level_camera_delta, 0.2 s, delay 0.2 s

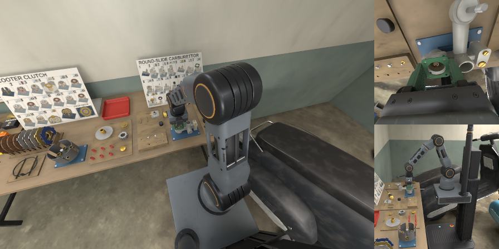R -47 569 421, 0 100 0, 96 0 26, 50. Base. Head -17 54. Camera 650, 0 80 59, 100 0 0

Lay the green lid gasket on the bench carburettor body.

R500506500500500500485
